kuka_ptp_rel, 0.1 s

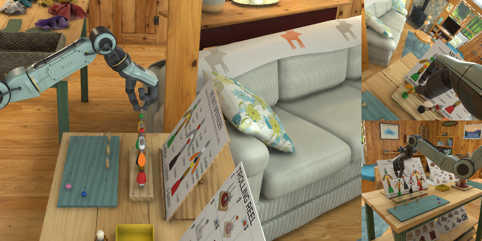R joints 5 39 78 -2 -81 5, 810 -51 1074, 0 3 -100, 98 -18 0, 0, tips 20 43 149, 21 70 151, 8 52 82, -14 50 73. Torso joints 755. Camera 199 -1578 1865, 39 80 -45, 91 -42 5

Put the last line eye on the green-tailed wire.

PTP_REL {A1 -0.03, A2 0.04, A3 -0.10, A4 -0.02, A5 0.05, A6 0.03}
GRIP(0.3)
